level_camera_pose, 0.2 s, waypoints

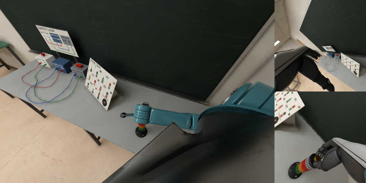R 32 580 327, -1 100 0, 27 0 96, 18, tips 16 28 124, 24 61 125, 6 61 125. L -149 -152 222, -12 98 17, 60 21 -77, 96, tips 15 12 123, 21 -106 124, 4 -106 125. Base. Camera 827, 0 75 66, 100 0 0
R508645332499600500527500596018t500500500i500500500m500500500 L463462305488598517560521423096t500500500i500500500m500500500 B500500500

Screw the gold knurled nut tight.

R508645332500600501558499581003t501514497i499495498m500496498 L463462306488598517560521423096
